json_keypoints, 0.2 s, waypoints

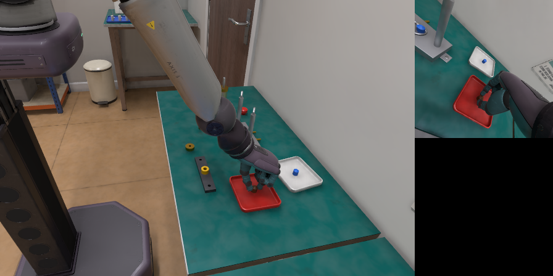R 542 -283 26, 0 -8 -100, 100 0 0, 3, tips 15 34 125, 16 59 126, 6 44 65, -10 42 58, -22 41 52. Base. Camera 306 -677 485, 21 78 -59, 97 -23 5
{"arm": {"points": [542.4, -272.5, 145.5, 530.6, -282.6, 25.9, 553.7, -282.7, 25.9], "thumb": [15.2, 33.7, 124.5], "index": [15.5, 59.4, 126.2], "middle": [6.4, 44.2, 65.0], "ring": [-9.6, 42.3, 57.5], "little": [-21.7, 41.2, 51.8]}, "base": [0.0, 0.0, 0.000]}

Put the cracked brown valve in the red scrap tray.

{"arm": {"points": [542.6, -272.5, 144.4, 528.6, -282.8, 24.9, 556.4, -282.9, 24.9], "thumb": [15.2, 29.6, 124.0], "index": [15.1, 63.2, 125.6], "middle": [6.4, 44.1, 65.0], "ring": [-9.7, 41.0, 57.5], "little": [-21.2, 40.4, 52.3]}, "base": [-0.2, 0.5, 0.000]}
